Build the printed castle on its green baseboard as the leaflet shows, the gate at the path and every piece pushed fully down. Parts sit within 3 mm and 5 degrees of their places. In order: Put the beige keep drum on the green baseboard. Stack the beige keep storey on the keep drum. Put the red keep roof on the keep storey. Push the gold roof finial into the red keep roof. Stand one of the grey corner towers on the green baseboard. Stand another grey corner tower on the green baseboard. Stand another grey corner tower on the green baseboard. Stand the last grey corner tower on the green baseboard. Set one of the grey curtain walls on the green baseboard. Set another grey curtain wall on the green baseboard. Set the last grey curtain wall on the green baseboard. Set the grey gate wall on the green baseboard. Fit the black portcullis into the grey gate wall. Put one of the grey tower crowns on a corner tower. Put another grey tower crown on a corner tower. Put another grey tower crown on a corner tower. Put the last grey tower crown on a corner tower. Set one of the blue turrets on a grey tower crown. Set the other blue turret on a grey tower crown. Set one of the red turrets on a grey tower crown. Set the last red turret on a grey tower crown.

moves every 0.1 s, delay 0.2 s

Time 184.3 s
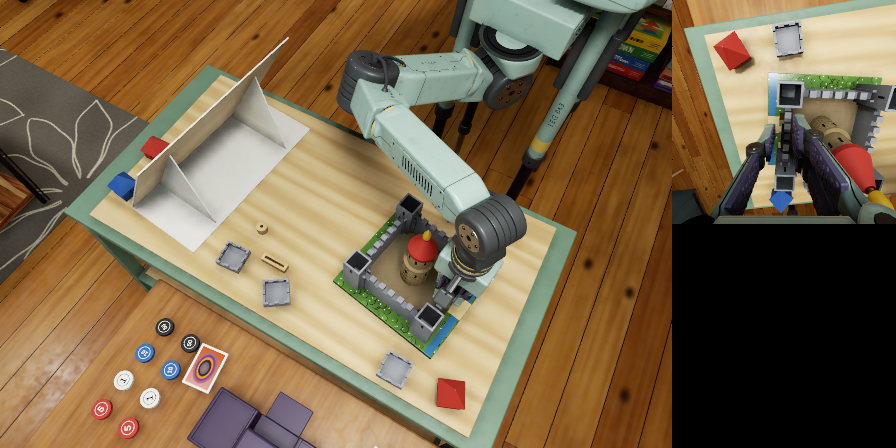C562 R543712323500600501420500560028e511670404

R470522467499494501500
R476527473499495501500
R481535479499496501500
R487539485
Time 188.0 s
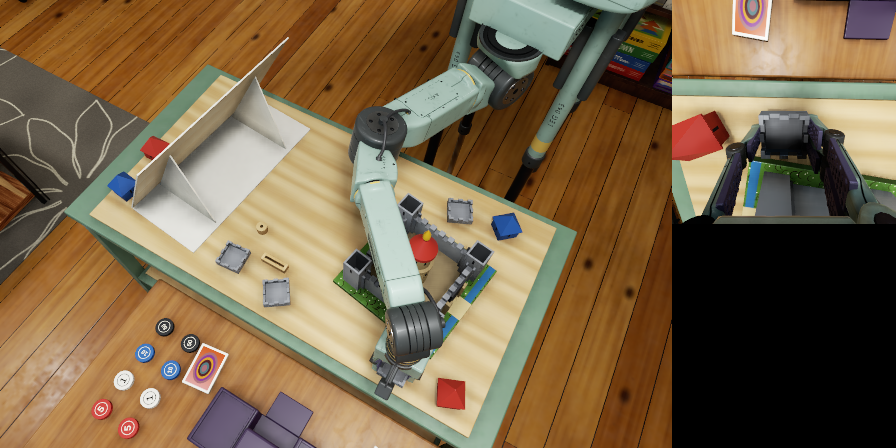C562 R524735301500600500413500549053e515682391

R507456510500503500500
R512458515500505500500
R515465519501506500500
R516472522501507500500
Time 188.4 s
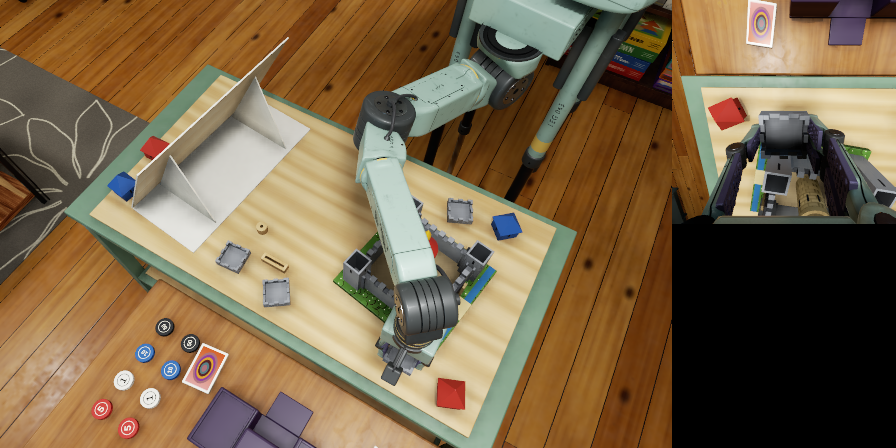C562 R527716304500600499415500552053e517672393

R519486525501507500500e491492517
R520501527501508500500
R516516522500507500500
R511524516500505499500
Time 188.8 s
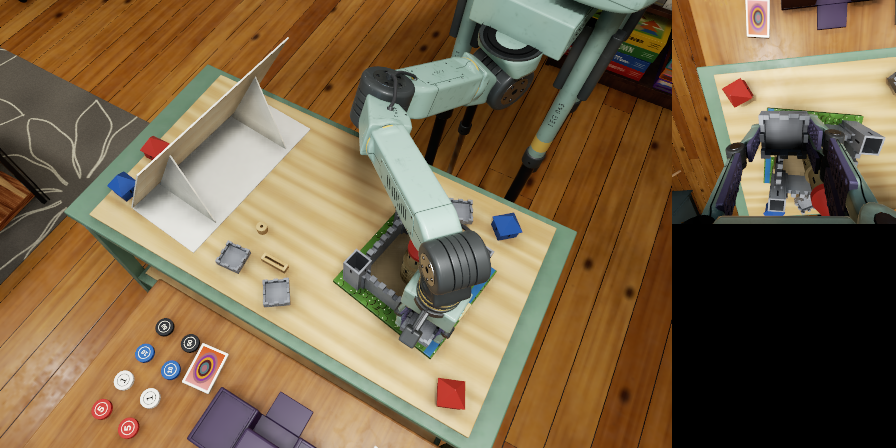C562 R535706315499600500420500560053e513668401

R506522508
R502515502
R501508500
R500504500
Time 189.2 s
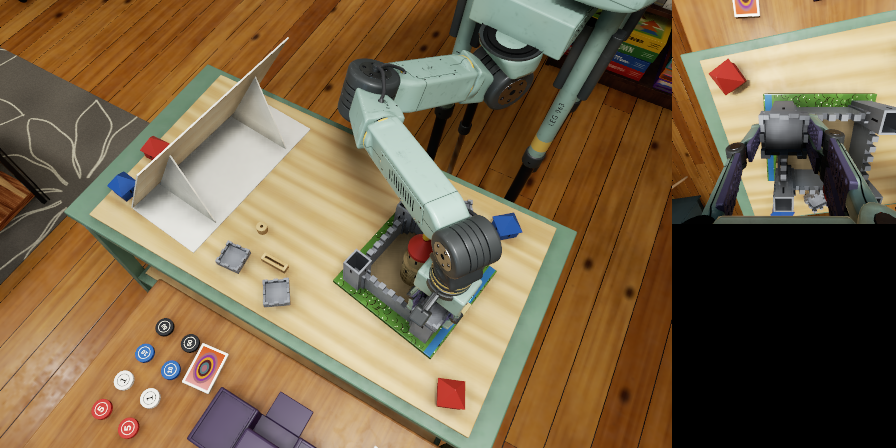C562 R539714320500600500424500565053e510671404

hold
hold
hold
R500501500500501500500
